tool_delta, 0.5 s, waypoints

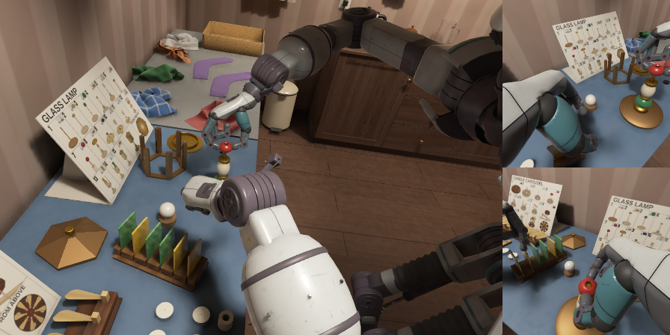R 2 553 777, 4 90 -43, -99 -3 -16, 16, tips 25 33 133, 26 83 135, 9 56 79. L -11 558 543, 16 90 40, 92 1 -39, 27, tips 22 -25 153, 22 -91 155, 9 -55 92. Base. Camera 1481, 8 61 79, 99 -14 0

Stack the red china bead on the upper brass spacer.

R489500523500500500485t501514494i502485494m500500500 L500500500500500500501t500500500i500500500m500500500 B500500500
